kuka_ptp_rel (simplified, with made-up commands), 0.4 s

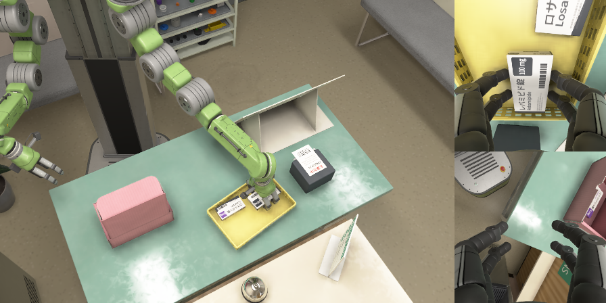R joints 1 -31 85 58 82 -142 3, 450 -101 977, 1 41 -91, 49 79 36, 64, tips 18 -40 147, 18 40 147, -18 41 147, -18 -40 146. L joints 44 41 29 14 23 -99 22, 480 632 871, -7 11 -99, -82 -58 0, 58, tips 18 36 147, 18 -38 146, -18 -36 147, -18 36 147. Torso joints 754. Base. Camera 1167 457 2266, -53 3 -85, 1 100 3

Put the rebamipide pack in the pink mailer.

R: GRIP(64.4)
L: GRIP(37.7)
L: SET_thumb({thumb_x 0.3, thumb_y -11.1, thumb_z -1.8})
L: SET_index({index_x 0.0, index_y 13.3, index_z -2.1})
L: SET_middle({middle_x 0.0, middle_y 14.3, middle_z -2.7})
L: SET_ring({ring_x 0.0, ring_y -14.5, ring_z -2.8})
